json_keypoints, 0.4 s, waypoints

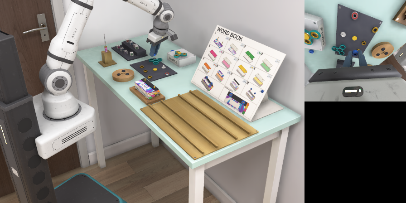R 558 -86 92, -2 33 -94, -100 -9 -1, 18. Base. Camera -637 -1232 810, 61 60 -51, 68 -73 -4
{"arm": {"points": [560.2, -125.9, 204.8, 576.5, -84.3, 91.8, 538.5, -87.8, 91.5]}, "base": [0.0, 0.0, 0.000]}

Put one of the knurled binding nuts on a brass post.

{"arm": {"points": [475.6, -185.4, 204.7, 468.5, -142.5, 91.4, 438.4, -161.8, 91.6]}, "base": [0.0, 0.0, 0.001]}
